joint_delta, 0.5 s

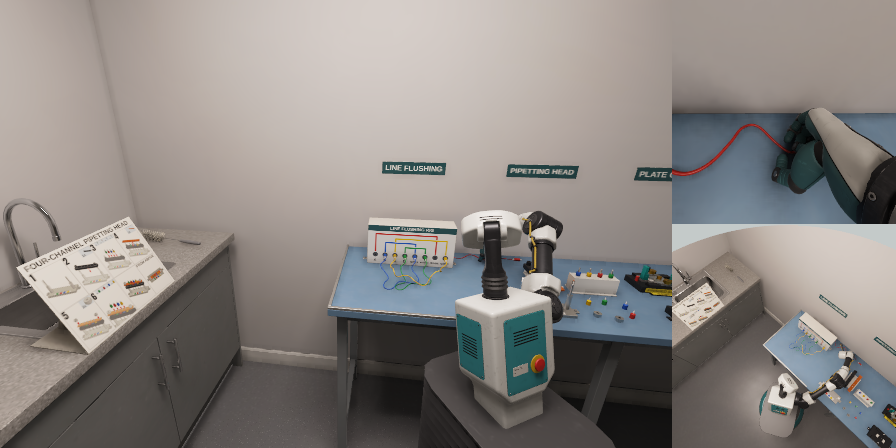R joints -28 140 64 -65 39 -107, 643 -525 -5, 16 7 -99, 41 -91 0, 10, tips 17 29 106, 18 64 108, 7 43 74, -10 40 66, -22 39 59. Torso joints 135. Base. Camera -509 696 746, 87 -34 -34, -36 -93 0

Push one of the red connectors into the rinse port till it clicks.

R496500499501498500491t500505500i500492500m500500500r500500500l501500499 B500500500
